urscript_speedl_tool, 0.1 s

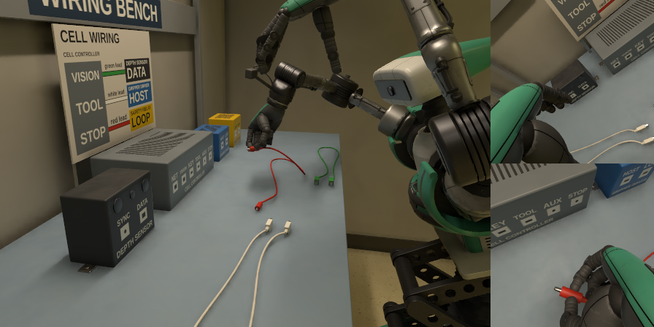R 26 271 954, -16 83 -53, -43 43 79, 0, tips 17 35 106, 19 56 108, 7 45 63, -10 43 56, -22 42 51. L 91 30 632, 0 100 0, 98 0 -21, 96, tips 15 12 123, 21 -106 124, 4 -106 125, -13 -107 122, -28 -104 102. Base. Camera 370, 0 30 95, 100 0 0

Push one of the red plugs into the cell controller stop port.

speedl(in_tool([0.037, 0.213, -0.057, 0.09, 0.58, 1.20]), a=5) # right
rq_move(255) # right
set_thumb([0.001, -0.019, 0.015]) # right
set_index([0.000, 0.015, 0.015]) # right
set_middle([0.000, 0.000, 0.000]) # right
set_ring([0.000, 0.000, 0.000]) # right
set_little([0.000, 0.000, 0.000]) # right
speedl(in_tool([0.000, 0.000, 0.000, 0.00, 0.00, 0.00]), a=5) # left
rq_move(0) # left
set_thumb([0.000, 0.000, 0.000]) # left
set_index([0.000, 0.000, 0.000]) # left
set_middle([0.000, 0.000, 0.000]) # left
set_ring([0.000, 0.000, 0.000]) # left
set_little([0.000, 0.000, 0.000]) # left
set_base([0.000, 0.000, 0.00])
